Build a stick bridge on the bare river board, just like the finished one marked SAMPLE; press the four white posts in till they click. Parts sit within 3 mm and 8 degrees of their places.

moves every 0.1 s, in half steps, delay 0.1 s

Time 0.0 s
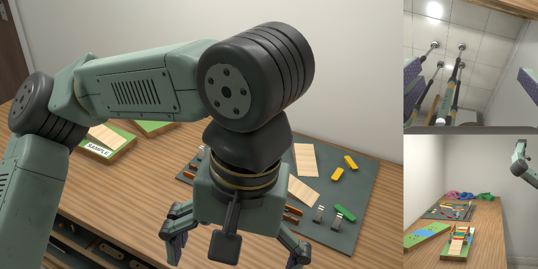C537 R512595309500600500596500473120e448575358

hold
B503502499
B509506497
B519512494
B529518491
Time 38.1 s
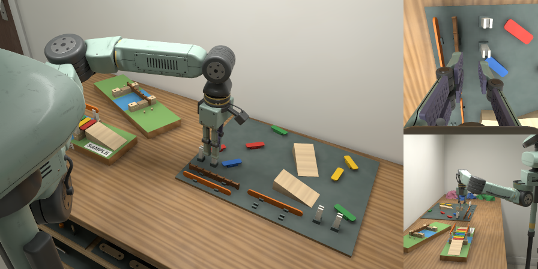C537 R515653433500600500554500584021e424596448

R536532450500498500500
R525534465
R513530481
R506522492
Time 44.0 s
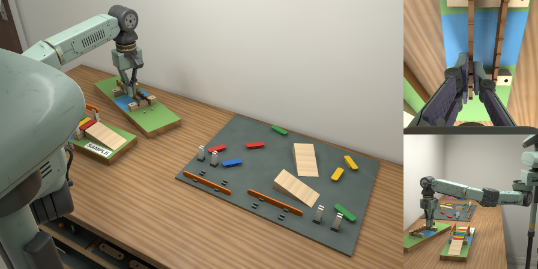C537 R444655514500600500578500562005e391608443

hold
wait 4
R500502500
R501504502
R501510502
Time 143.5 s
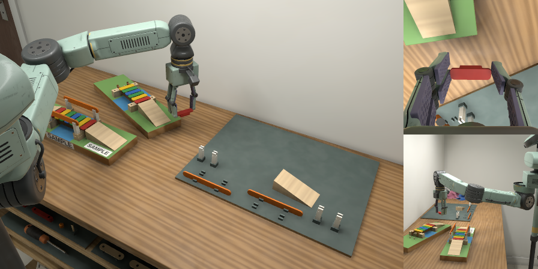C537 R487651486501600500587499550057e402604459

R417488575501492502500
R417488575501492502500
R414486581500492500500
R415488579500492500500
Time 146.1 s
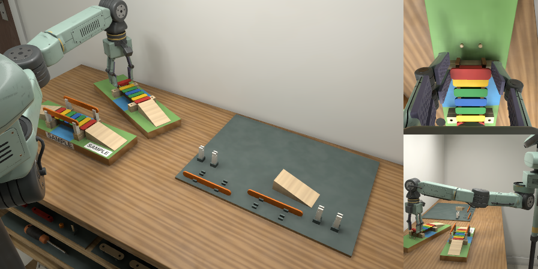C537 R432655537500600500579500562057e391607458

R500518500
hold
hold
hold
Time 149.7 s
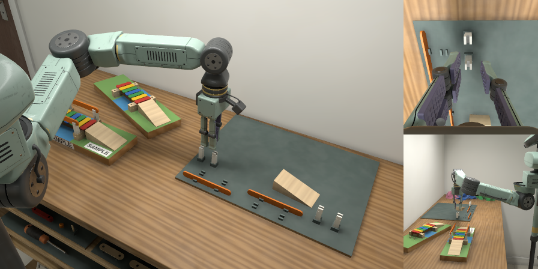C537 R512652443500600500552500585028e423597458

R506518492
R502508499
R500504500
hold
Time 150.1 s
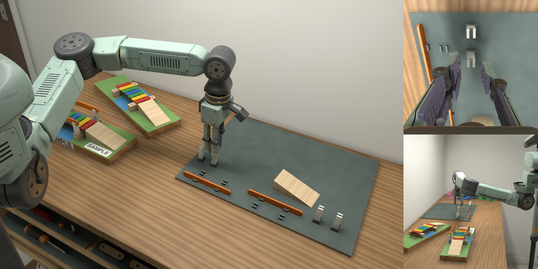C537 R514655441500600500552500585028e425599458

hold
R500506500500498500500
R501514502500496500500
R501528502
R500538500500500500489
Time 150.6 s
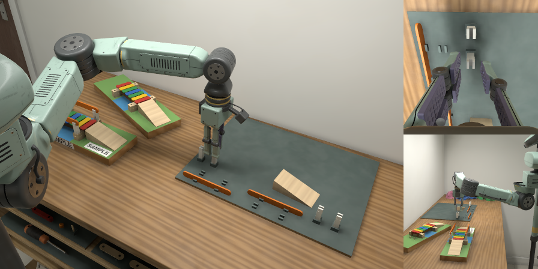C537 R514657442500600500551500586028e425599458

R500532500
R500520500500500500500
hold
R500502500
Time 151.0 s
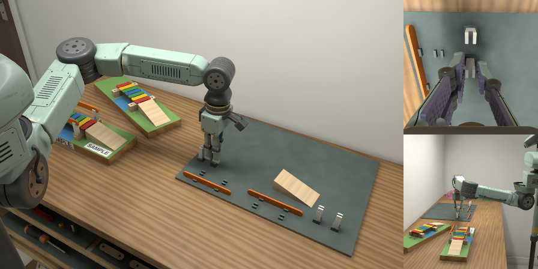C537 R514663442500600500551500586017e425602459

hold
R500500500500500500483
hold
hold
hold
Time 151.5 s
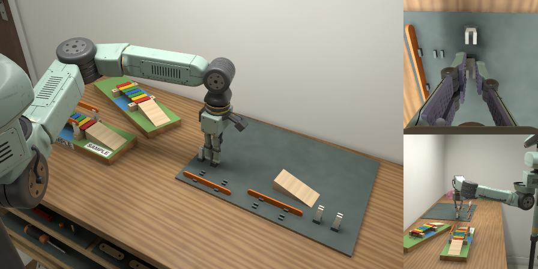C537 R514663442500600500551500586012e425602459

hold
hold
hold
hold
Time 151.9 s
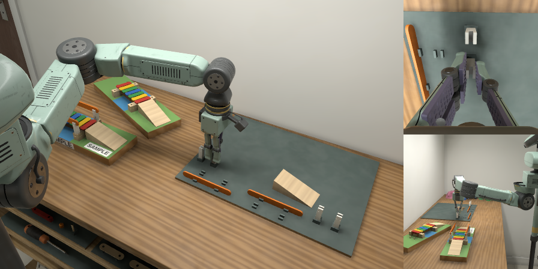C537 R514663442500600500551500586011e425602459

R500486500
R498472501
R495456504
R492452509
R486448520500502500500
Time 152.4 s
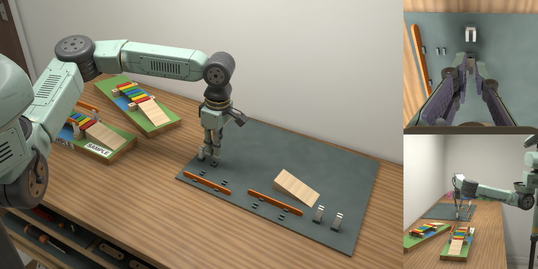C537 R514658442500600500551500586011e425600458

R475456535
R464462553500506500500
R454468566500508500500
R447476576500512500500
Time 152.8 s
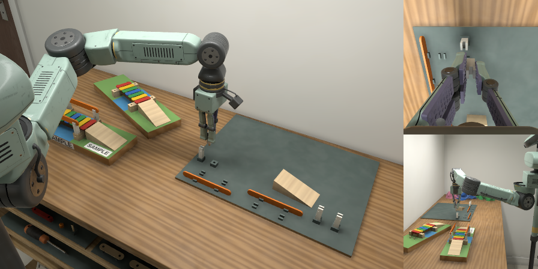C537 R509648449500600500553500585011e419596458

R439480585501514502500
R436488591501516502500
R435490593500514500500
R434494595500514500500
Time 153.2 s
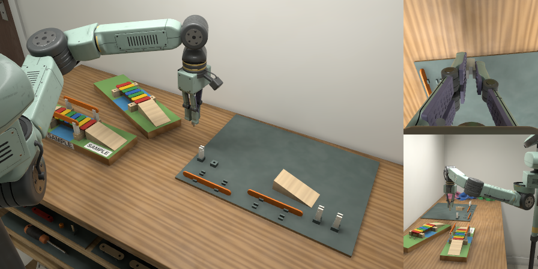C537 R497644465500600500561500580011e408597458

R435494593501514502500
R436496591501516502500
R436496591501516502500
R434496592501514502500
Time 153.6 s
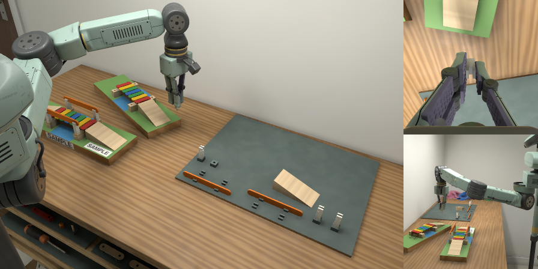C537 R484643485500600500569500573011e399599458

R435496593501514502500
R435500593501514502500
R437506589502512499500
R448516574502508499500
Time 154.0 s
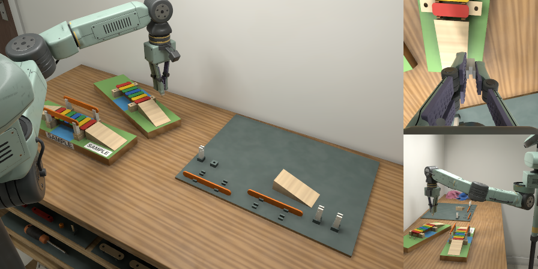C537 R470642504500600499576501565011e396600458

R461524558
R478532535501502502500
R490534516
R497528505
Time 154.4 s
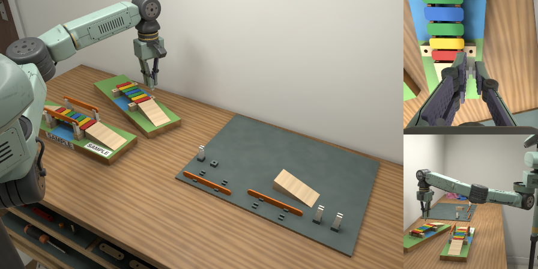C537 R462647516500600499578500562011e395603458

R498520501
hold
hold
R502500499
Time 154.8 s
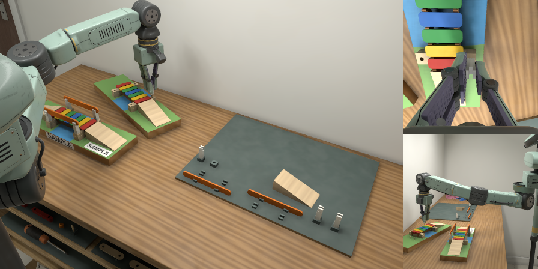C537 R461651517500600500578500562011e394605458

hold
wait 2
R500502500
R500504500
R500510500
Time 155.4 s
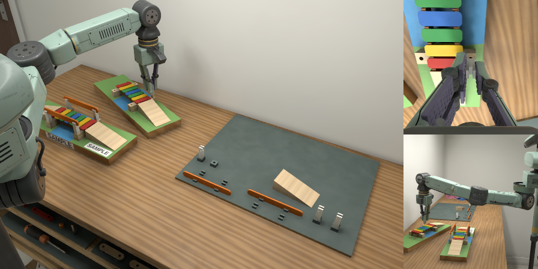C537 R462651517500600500578500562011e394605458

R500514500
R498518501
R498518501
R500512500
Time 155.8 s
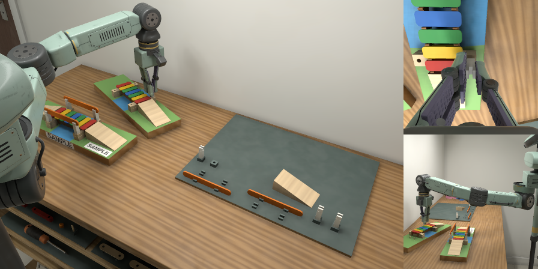C537 R462654517500600500578500562011e394606459

hold
hold
R500506500
R500502500500500500514
R500502500500500500513
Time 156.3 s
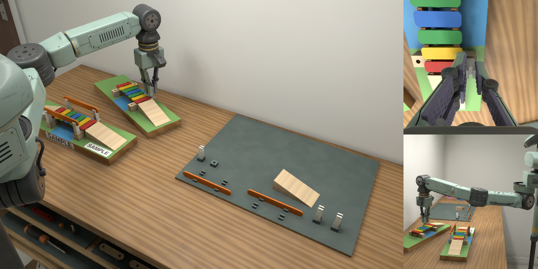C537 R462654517500600500578500562011e394607459

hold
hold
R500498500
R500486500
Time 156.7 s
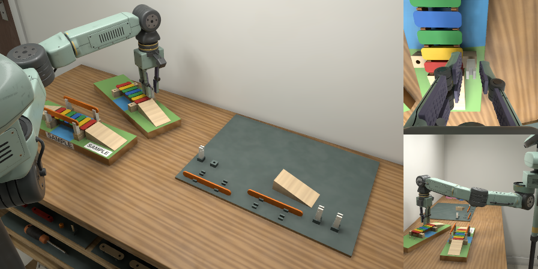C537 R461654517500600500578500562024e393607459

R500470500
R503454497
R506446492500500500504
R520452477
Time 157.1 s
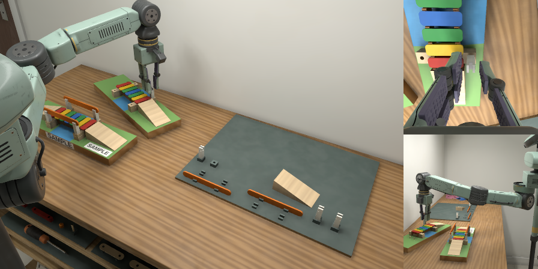C537 R462649517500600500578500562024e394604458

R537466460
R558482442500498500500
R572490427
R581496416500496500500e528500505
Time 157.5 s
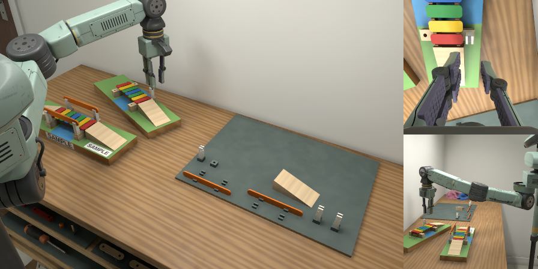C537 R468641509500600500578500563028e396600458

R580500415500494500500
R582506415497492500500
R584506414497492500500
R581506413500492500500
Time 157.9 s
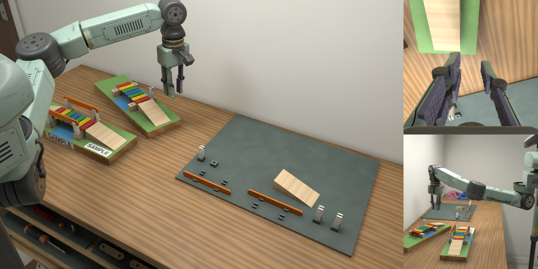C537 R485641492500600501575500566028e403599459

R581504413500492500500
R581506413499492498500
R584506414499492498500
R582506415500492500500
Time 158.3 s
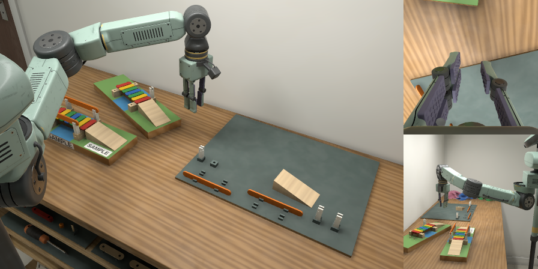C537 R502642474500600500572500570028e414598459

R580504415500492500500
R580506415499492498500
R579506418499492498500
R581506416499492498500
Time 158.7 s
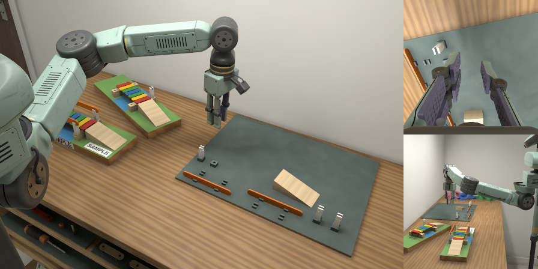C537 R519644456500600500567500574028e429597456

R581504413500492500500
R583506412500492500500
R583506412500492500500
R582506415500492497500
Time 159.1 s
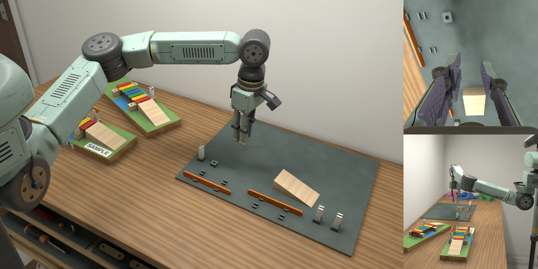C537 R535645439499600500563500578028e447596451

R581504416500492497500
R581504413500492497500
R583506412500492500500
R581506413500494500500
